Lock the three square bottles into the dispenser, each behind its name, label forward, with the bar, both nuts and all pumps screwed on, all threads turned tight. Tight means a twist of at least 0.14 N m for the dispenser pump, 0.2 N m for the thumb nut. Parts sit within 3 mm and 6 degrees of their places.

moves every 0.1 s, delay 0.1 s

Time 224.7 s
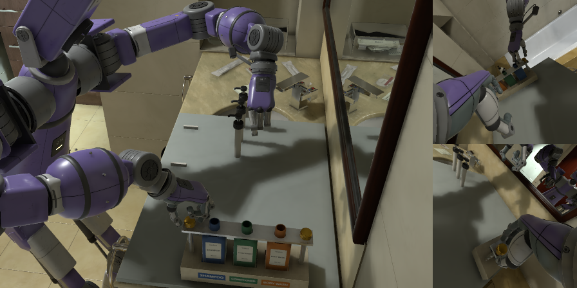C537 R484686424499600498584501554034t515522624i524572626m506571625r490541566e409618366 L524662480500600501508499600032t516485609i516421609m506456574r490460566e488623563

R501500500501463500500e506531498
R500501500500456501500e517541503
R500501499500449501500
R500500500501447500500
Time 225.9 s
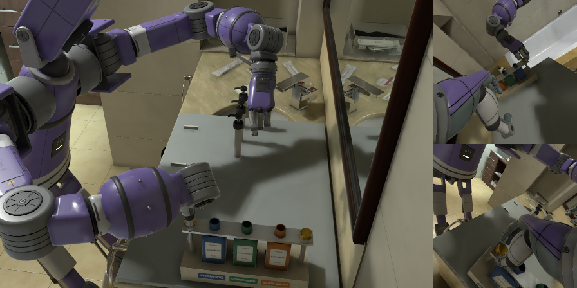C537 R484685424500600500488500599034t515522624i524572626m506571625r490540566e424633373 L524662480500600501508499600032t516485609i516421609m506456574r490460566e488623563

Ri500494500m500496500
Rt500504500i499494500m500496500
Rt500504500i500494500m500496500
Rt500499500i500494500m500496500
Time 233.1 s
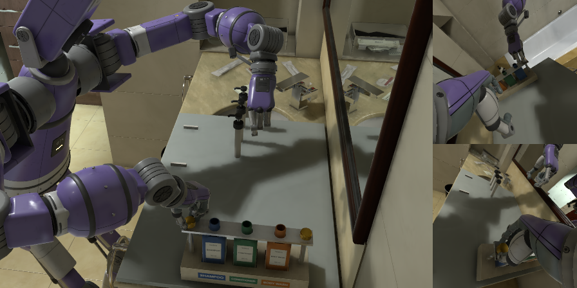C537 R484687424499600499573501568018t515530624i524563625m506563625r490540560e408625365 L524662480500600501508499600032t516485609i516421609m506456574r490460566e488623563

R500500500500537500500i499492498r500501498
R500500500500537499500
R500499500500538499500e513498506
R501499500500539499500r500501499
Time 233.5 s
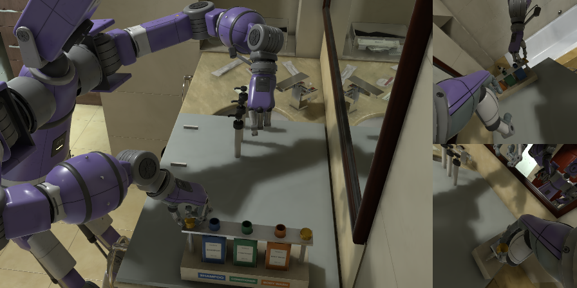C537 R484687424500600499598501521018t515530624i524563625m506563625r490541557e410623366 L524662480500600501508499600032t516485609i516421609m506456574r490460566e488623563

R501499500500538499500
R501499500500539500500
R501499500500538500500r499501499e531499518
R500500500500537500500
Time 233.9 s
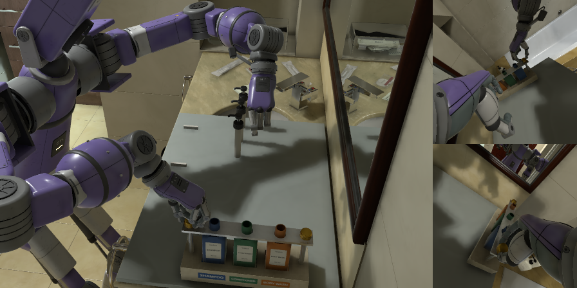C537 R484686424500600500594500465018t515529624i524563625m506563625r490542557e422624371 L524662480500600501508499600032t516485609i516421609m506456574r490460566e488623563

R500499499499537500500e531499523
R500499499499538500500
R500500500500538500500t501508498i499495498m500497499e528494526
R500500500500535500500t501509498e523487524
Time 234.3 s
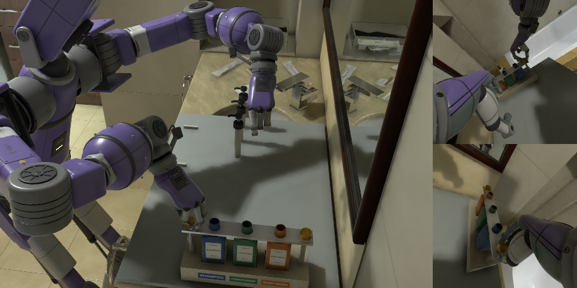C537 R484687424500600500562500421018t515529624i524563625m506563625r489543556e434624381 L524662480500600501508499600032t516485609i516421609m506456574r490460566e488623563

R500499500499522500500t501510497i499494498m500496498e514487516
R500499500499508500500t502509498i499495499m500497499
hold
hold
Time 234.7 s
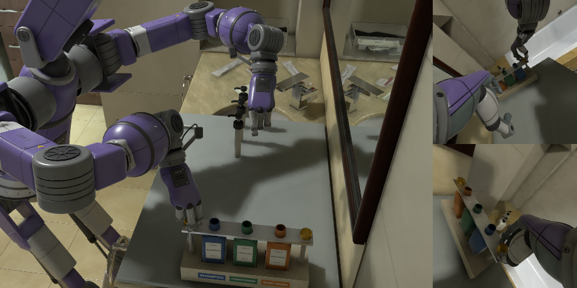C537 R484686424500600499539499408019t515529624i524563625m506563625r489543556e438621385 L524662480500600501508499600032t516485609i516421609m506456574r490460566e488623563

R500498500t501507499i499496499m500498499e500496501
R500497500500499500500t500502500i500499500m500499500e499490501
R500497500500491500500t500499500i500501500m500501500e495485499
R500498500500481500500i500501500m500501500
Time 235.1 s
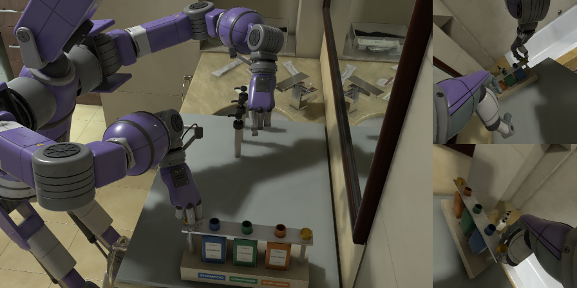C537 R484686424500600499541499409020t515528625i524563626m506564625r489543556e437617385 L524662480500600501508499600032t516485609i516421609m506456574r490460566e488623563

R500499500501467500500t500498500i500502500m500502500
R499501499501454501500i500503500m500503500
R499500499500448500500t500494500i500507500m500506500r500499502
R499500500500447500500t500496500r500499505
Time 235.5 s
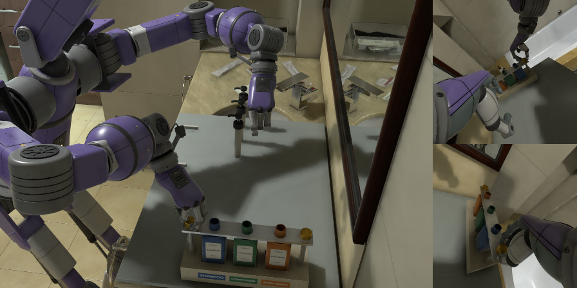C537 R484686424499600499582500442025t515526625i524566626m506566625r489543556e425617375 L524662480500600501508499600032t516485609i516421609m506456574r490460566e488623563

R500500500500447500500r501497506e458502474
R500500500501447500500r501498506
R500500500501454500500i499500500r501499505
R500500499501460500500
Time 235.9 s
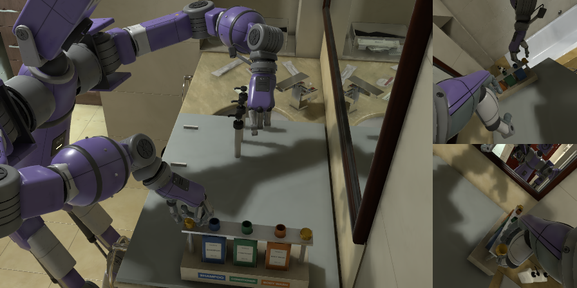C537 R484686424499600499599501515033t515523625i524571626m506571625r490540563e410617367 L524662480500600501508499600032t516485609i516421609m506456574r490460566e488622563

R500499499501464500500r500500502
R501499500501465500500
R501500500501465500500e504519499
R501500500501464500500r500500501e505534497
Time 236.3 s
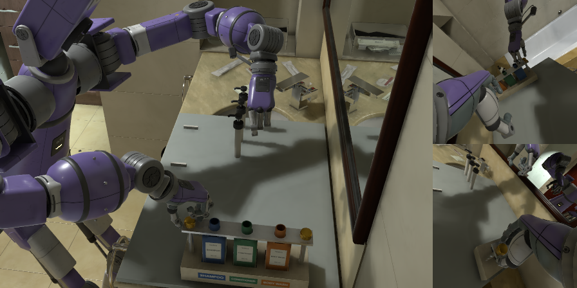C537 R484686424500600499578501563033t515522625i523571626m506571625r490540565e409620366 L524662480500600501508499600032t516485609i516421609m506456574r490460566e488623563

R500501499500458501500
R500500499500452500500
R501499501500448500500
R500500501500451501500
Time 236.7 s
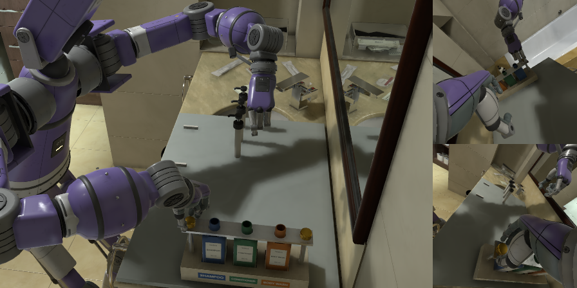C537 R484686424500600499525501597033t515522625i523571626m506571625r490540566e418631369 L524661480500600501508499600032t516485609i516421609m506456574r490460566e488623563

R500500501500469501500
R500501501500488500500
hold
hold
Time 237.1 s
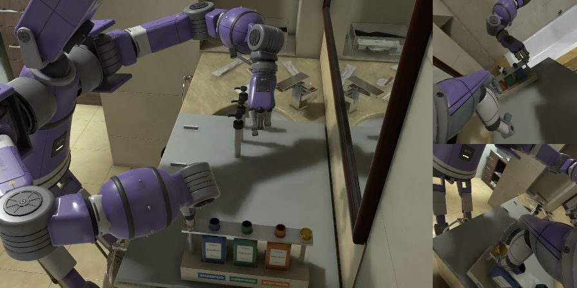C537 R484686424500600500488500599033t515522625i523571626m506571625r490540566e424633372 L524662480500600501508499600032t516485609i516421609m506456574r490460566e488623563

R500500500
hold
R500501499t500506500i500494500m500495500
R500502499
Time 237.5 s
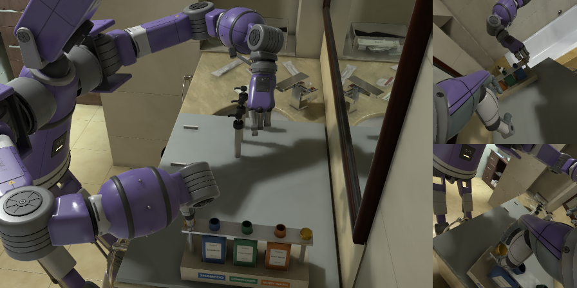C537 R484686424500600500488500599033t515523625i523571626m506571625r490540566e424633372 L524662480500600501508499600032t516485609i516421609m506456574r490460566e488623563

Rt500506500i500494500m500495500
Rt500505500i500493500m500495500
Rt500502500i500494500m500495500
Rt500500499i500499500m500495500
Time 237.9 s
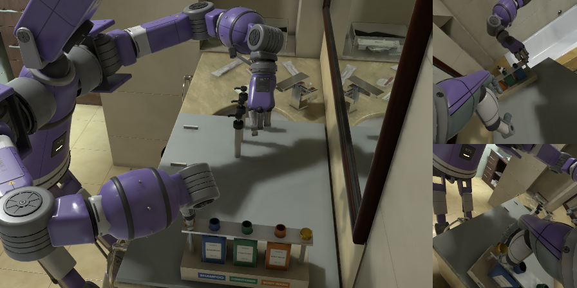C537 R484686424500600500488500599021t515528625i524564626m506565626r490540566e424634372 L524662480500600501508499600032t516485609i516421609m506456574r490460566e488623563

R500501500500503501500t501506498i500496498m500499499r500500499
R500501499500509501500t501512497i499494498m500497498r500500497
R500500499500518500500t502516496i499492497m500496497e485495491
R500500499500529499500m500495498r500500497
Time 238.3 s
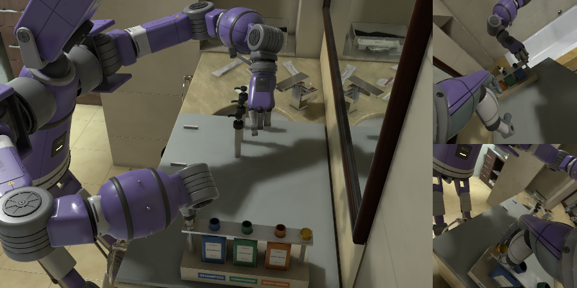C537 R484686424499600499497501600019t514529624i524563626m506564625r490540564e421633371 L524662480500600501508499600032t516485609i516421609m506456574r490460566e488623563

R500500500500535499500i498491497m500494497r500500497
R500499500500537500500m500494498r500500497e476488488
R500499500500537500500r500500497
R500500500500538499500
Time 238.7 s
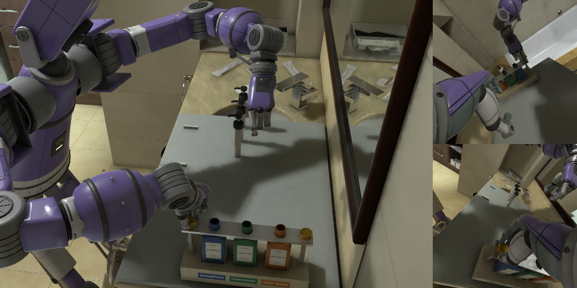C537 R484686424499600499546501589018t514530624i524563626m506564625r490540561e412628366 L524662480500600501508499600032t516485609i516421609m506456574r490460566e488623563

R500500499500538499500r500501497
R500499500501538500500e493483499
R500500500501537500500
R500500500500538500500r500501498
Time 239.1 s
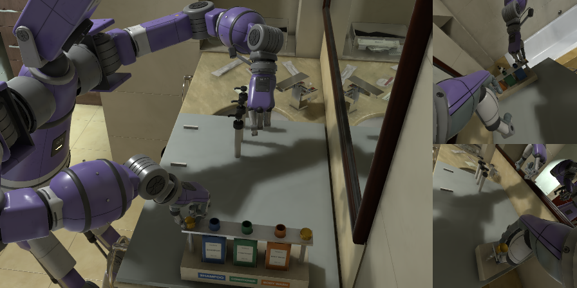C537 R484686424499600499586501552018t514530624i524563626m506564625r490541558e408622365 L524662480500600501508499600032t516485609i516421609m506456574r490460566e488623563

R500499500500538500500
R501499500500538499500
R501499500500538499500t503513496r499501499
R501499500500538499500e525498512
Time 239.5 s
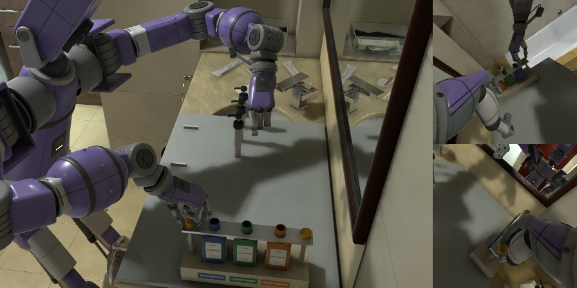C537 R484686424499600500600501500018t514530624i524563626m506563625r490542556e414623367 L524662480500600501508499600032t516485609i516421609m506456574r490460566e488623563

R501500500500538500500
R501499500499538500500
R500499500499537500500e531500521
R500500499500537500500
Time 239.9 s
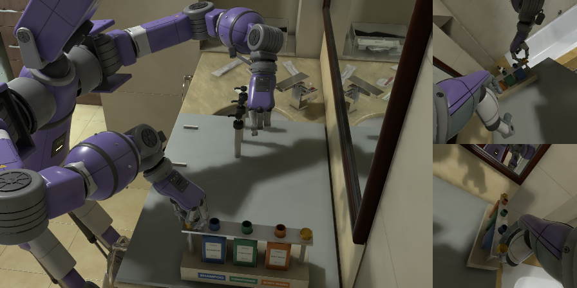C537 R484686424500600500585500447018t515529624i524563626m506563625r489543555e426623375 L524661480500600501508499600032t516485609i516421609m506456574r490460566e488623563

R501500500500538500500e528500523
R500500500499538500500e528495527
R500499500499529500500e520489522
R500499500500515500500
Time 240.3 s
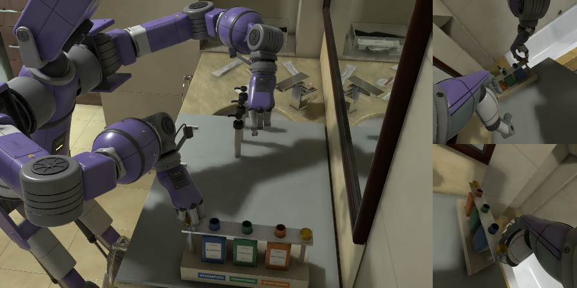C537 R484686424500600500546500411018t515529624i524563625m506563625r489543555e437621384 L524662480500600501508499600032t516485609i516421609m506456574r490460566e488623563

hold
hold
hold
R500498500t502507498i499496499m500498499
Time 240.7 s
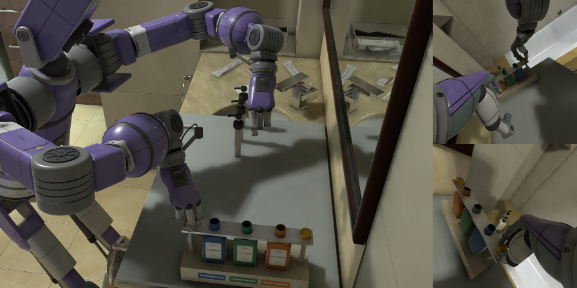C537 R484686424500600500538500408018t515529624i524563625m506563625r489543555e437621385 L524662480500600501508499600032t516485609i516421609m506456574r490460566e488623563

R500497499500498500500t499500500i500499500m500499500e499489502
R500497499500491500500t500499500i500501500m500501500e496484499
R500498500500482500500t500499500i500502500m500502500
R500501500500467501500t500498500i500503500m500503500
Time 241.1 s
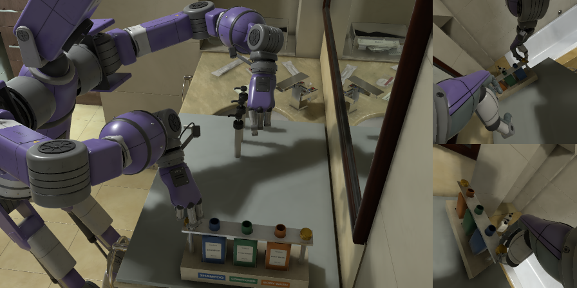C537 R484685424500600500550500413021t515527624i524564626m506564625r489543555e435617384 L524662480500600501508499600032t516485609i516421609m506456574r490460566e488623563

R500501500500454501500t500497500i500503500m500503500
R499500500500448500500t500494500i500507500m500506500r500499504
R499500500501447500500t500496500r500499505
R499500500501447500500m500504500r501499505e458502475
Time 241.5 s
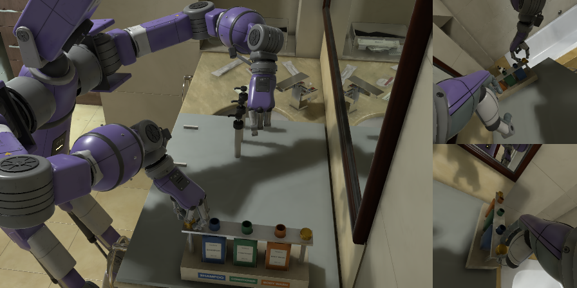C537 R484686424499600499595501468032t514522624i524570626m506569625r489542559e420618371 L524662480500600501508499600032t516485609i516421609m506456574r490460566e488623563

R500500500501448500500r501499506
R500499499501452500500t501500500
R500501499501459500500r500499504
R501500500501462500500
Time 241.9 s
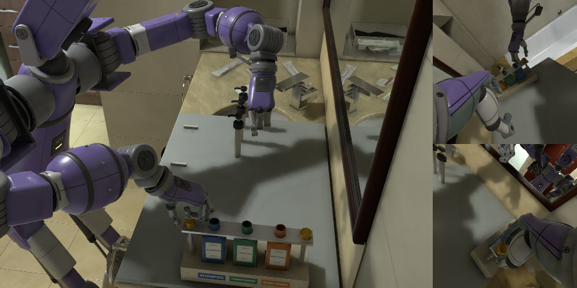C537 R484686424499600499593501536034t515522624i524572626m506571625r490541564e409617366 L524662480500600501508499600032t516485609i516421609m506456574r490460566e488622563

R501500500501463500500
R501499500501464500500r500500501e501518497
R501500500501462500500e507536498
R500501500501455500500
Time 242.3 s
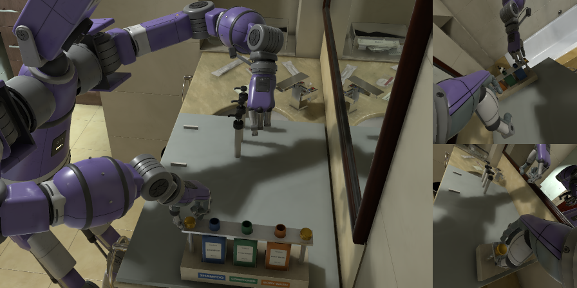C537 R484686424499600499561501579034t515522624i524572626m506571625r490540566e410625365 L524662480500600501508499600032t516485609i516421609m506456574r490460566e488623563

R500500500501450500500
R500500501500447500500
R500500501500455500500
R500500501500474501500
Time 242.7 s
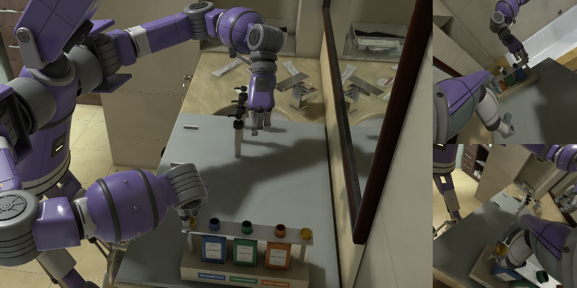C537 R484685424500600500495500600034t515522624i524572626m506571625r490540566e422634371 L524662480500600501508499600032t516485609i516421609m506456574r490460566e488623563

R500500500
hold
hold
R500502500t500504500i500494500m500496500
R500504500499500499500t500505500m500495500
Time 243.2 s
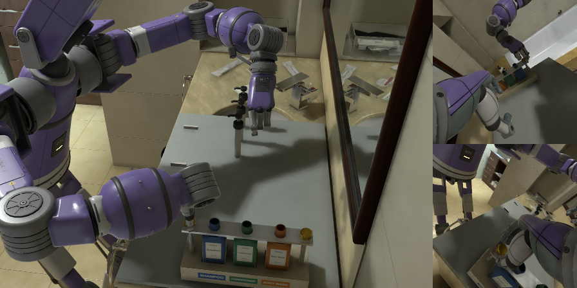C537 R484685424499600500487500599034t515522624i524571626m506571625r490540566e424634373 L524662480500600501508499600032t516485609i516421609m506456574r490460566e488623563

Ri500494500
Rt500504500i500493500m500495500
Rt500504500i500494500m500495500
R500500500500502500500t500504500i500498499m500495500
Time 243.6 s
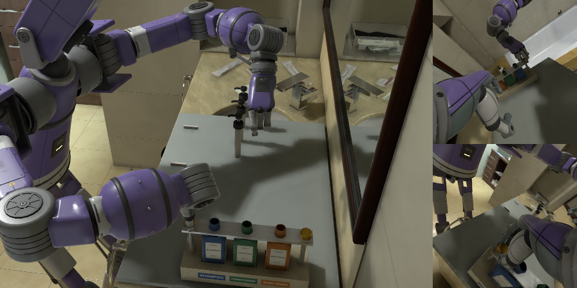C537 R484686424500600499487501599022t515527624i524564626m506565625r490540566e424634372 L524662480500600501508499600032t516485609i516421609m506456574r490460566e488623563

R500500499500507500500t500502500i499496499m500499500
R500500499500513500500t500507498i499494498m500498498r500500498
R500500499500523500500t501512496i499492498m500495497r500500497e481494489
R500500499500533499500t502512496m500494497
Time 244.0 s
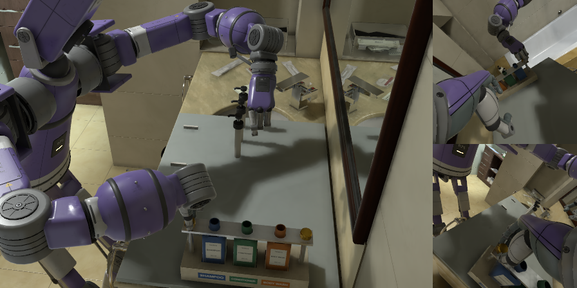C537 R484686424500600499501501600020t515529624i524562626m506564625r490540565e420633370 L524662480500600501508499600032t516485609i516421609m506456574r490460566e488623563

R500500500501537499500t502512497i498492498m500494498r500500497
R500500500501538499500r500500497e477488489
R501499499500538500500
R500500499500538500500r500500497
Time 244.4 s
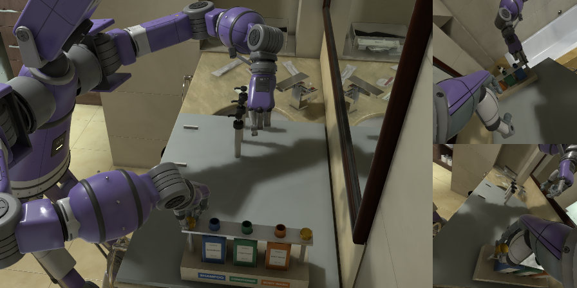C537 R484687424500600499552501585018t515530624i524562626m506564625r490540561e410628365 L524662480500600501508499600032t516485609i516421609m506456574r490460566e488623563

R500500499500538499500
R500500499500537499500
R500500500501538500500t502511497r500501498
R500500499501537500500
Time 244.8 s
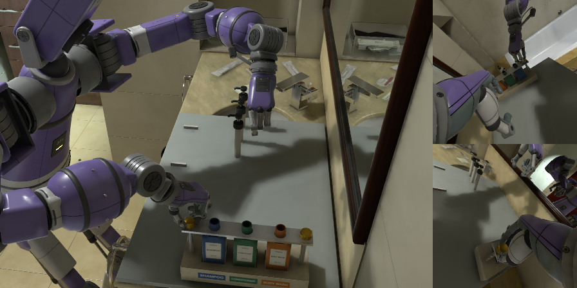C537 R484687424500600499589500545018t515530624i524563626m506564625r490540559e408625364 L524662480500600501508499600032t516485609i516421609m506456574r490460566e488623563

R501500499500537500500e514500506
R501500499500539499500r500501498
R501499499500539499500
R500499500500537500500e528498515
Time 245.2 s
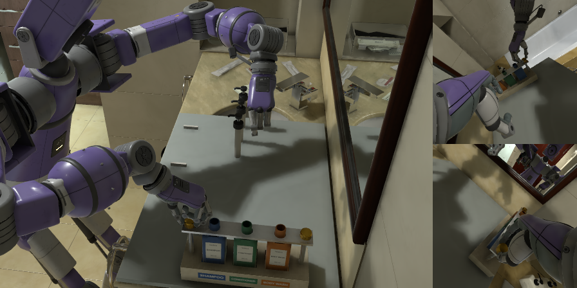C537 R484687424500600500600500492018t516529624i524563626m506563625r490542556e415625367 L524662480500600501508499600032t516485609i516421609m506456574r490460566e488623563

R500500500500537500500
R500500499500537500500
R500500499500538500500e531500522
R500500499499538500500
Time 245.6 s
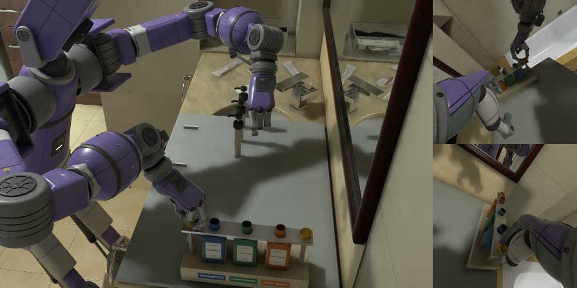C537 R484687424500600500581500441018t516529624i524562626m506563625r490542556e428625375 L524662480500600501508499600032t516485609i516421609m506456574r490460566e488623563

R500499500499538500500e529496526
R500499500500535500500e524487525
R500499500499521500500
R500499499499508500500
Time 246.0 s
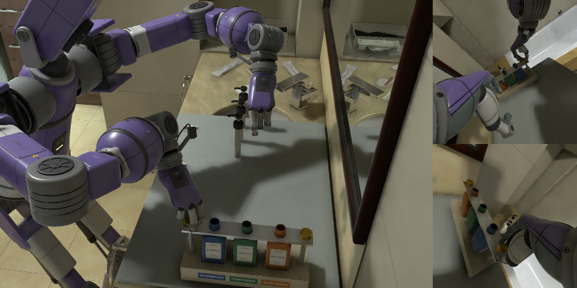C537 R484687424500600500541500409019t515529624i524562626m506563625r490542556e437622385 L524662480500600501508499600032t516485609i516421609m506456574r490460566e488623563

hold
hold
R500498500t501510498i499495498m500497499r500501500e499492500
R500497500500498500500t500503499i500498499m500499499e499486502
